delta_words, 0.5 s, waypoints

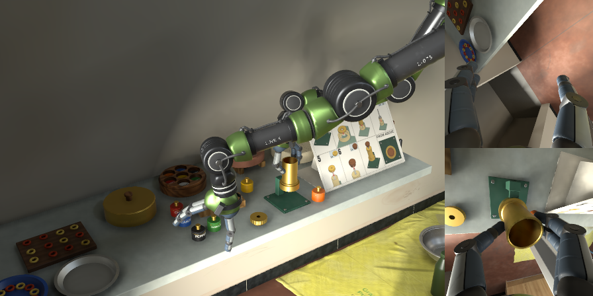R 194 907 1641, 19 97 17, 71 -25 66, 45, tips 0 -30 144, 12 32 146, -12 34 147. L -81 821 1141, -46 88 11, 86 48 -20, 126, tips 0 75 145, 12 -74 147, -12 -74 147. Base. Camera 1061, -2 45 89, 100 4 0

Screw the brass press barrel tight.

R right 3 near 1 cw 5 close 15t500507499i500493499m500493499 L right 0 tipaway 0 B500500500
